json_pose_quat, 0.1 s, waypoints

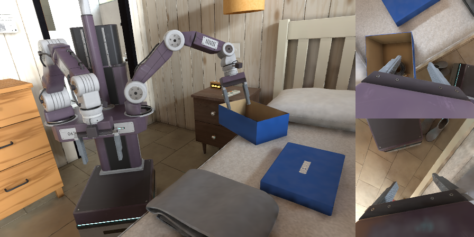R 398 81 639, 0 0 -100, 0 100 0, 110. L 116 669 683, 33 14 -93, 3 -99 -14, 85. Camera 1081 320 1025, -93 5 -37, 9 99 -8
{"right": {"position": [0.398, 0.081, 0.639], "rotation": [0.000, 0.000, 1.000, -0.001], "gripper": 0.110}, "left": {"position": [0.116, 0.669, 0.683], "rotation": [0.072, -0.983, -0.004, -0.169], "gripper": 0.085}}

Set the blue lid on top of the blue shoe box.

{"right": {"position": [0.399, 0.081, 0.639]}, "left": {"position": [0.170, 0.675, 0.680], "rotation": [0.121, -0.972, 0.165, -0.114], "gripper": 0.104}}
